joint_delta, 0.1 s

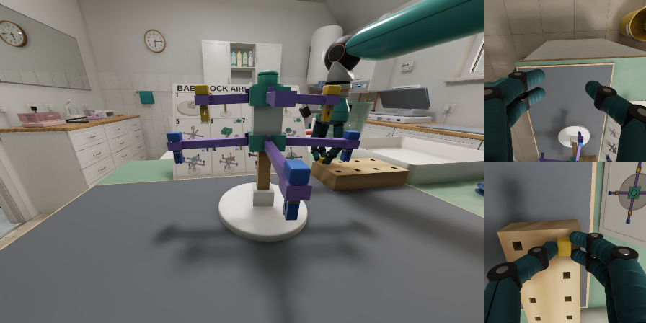R joints 93 59 -84 70 99 -80 29, 580 -296 73, 0 0 -100, 100 0 0, 13, tips 0 -17 146, 12 13 148, -12 13 148. L joints 120 90 -86 95 -67 103 26, 434 376 311, 0 0 -100, 100 -9 0, 46, tips 0 32 145, 12 -31 147, -12 -31 146. Torso joints 469. Base. Head -9 20. Camera 200 -14 210, 93 -14 -34, -15 -99 0

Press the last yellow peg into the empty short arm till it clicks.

R500500500500500500500487t500523489i500485492m500483492 Lt500501500i500500500m500500500 B500500500
